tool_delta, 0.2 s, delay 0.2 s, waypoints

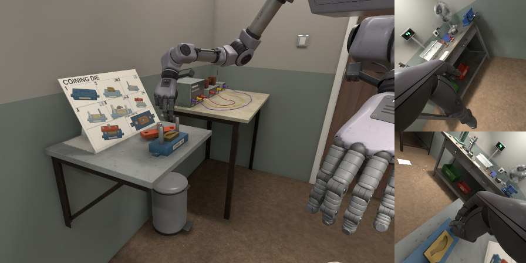R -92 272 860, 0 100 0, -12 0 -99, 15, tips 15 30 124, 22 60 125, 5 61 125, -12 43 56, -28 40 51. L 205 184 264, 0 100 0, 81 0 59, 96, tips 15 12 123, 26 -105 124, 5 -106 125, -16 -106 122, -40 -102 103. Base. Camera 417, 1 36 93, 100 -4 0

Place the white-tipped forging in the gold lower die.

R497492504499500564486t502512496i500494498m500492497r500500501l500500500 L500500500500500500500 B500500500
